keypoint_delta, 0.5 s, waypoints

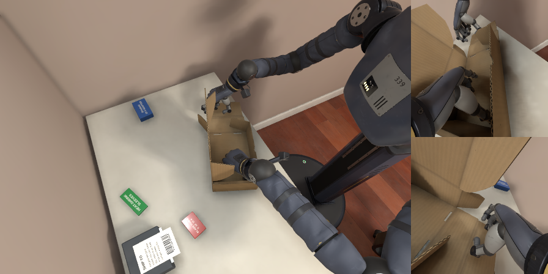R 43 755 570, 0 98 -17, -100 -1 -6, 29, tips 16 17 107, 16 77 107, 6 43 74, -10 40 66, -22 39 59. L 110 764 330, -2 100 -1, 47 0 -88, 73, tips 15 13 123, 15 -106 124, 6 -43 74, -10 -40 66, -21 -39 60. Base. Camera 776, 0 85 52, 100 0 0

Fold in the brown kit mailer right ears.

R432500498496500500504500500t500500500i500500500m500500499r500500500l500500500 L500514500498498507512503482t500487503i502514504m499500499r500500499l500500499 B500500500
